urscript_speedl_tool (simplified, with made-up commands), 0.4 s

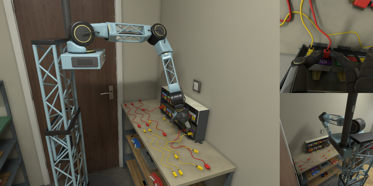R 344 672 1103, 33 93 16, -44 0 90, 15, tips 0 -19 175, 30 126 156, 0 19 177, -30 118 163. Base. Camera 737, 1 34 94, 100 -2 0

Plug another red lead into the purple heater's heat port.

speedl(in_tool([0.021, 0.002, -0.015, 0.00, 0.00, 0.00]), a=5)
rq_move(254)
set_thumb([0.000, 0.000, 0.000])
set_index([0.000, 0.000, 0.000])
set_middle([0.000, 0.000, 0.000])
set_ring([0.000, 0.000, 0.000])
set_base([0.001, 0.000, 0.001])
